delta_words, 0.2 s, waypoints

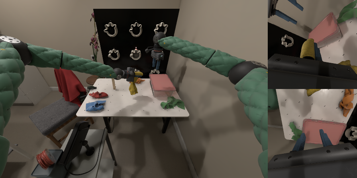R 181 334 759, 0 100 0, -35 0 94, 47. L 55 402 739, 86 28 43, -8 90 -43, 4. Base. Head 2 36. Camera 637, 0 60 80, 100 0 0

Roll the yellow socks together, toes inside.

R left 1 down 2 near 1 tipaway 0 L left 6 down 21 away 3 tipnear 15 ccw 5 tipright 5 close 4 B500500500 E496495
